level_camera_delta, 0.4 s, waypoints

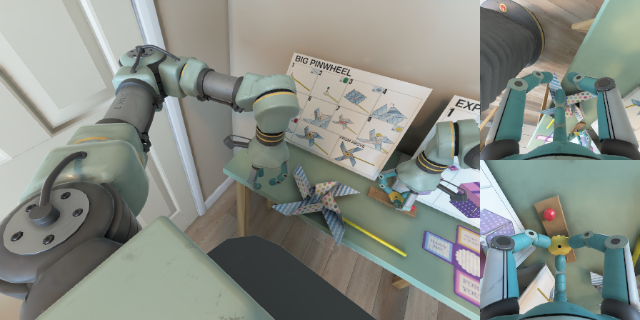R 460 550 335, 0 100 0, -99 0 -13, 31, tips 0 -25 132, 20 11 132, -19 12 131. L 61 453 331, 0 100 0, -30 0 95, 28, tips 0 22 146, 19 -11 147, -19 -11 147. Base. Camera 578, 0 75 66, 100 0 0

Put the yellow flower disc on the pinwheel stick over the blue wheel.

R487457500501500500485t500502500i497498499m503498500 L501500500500499499499t500500500i500500500m500500500 B500500500
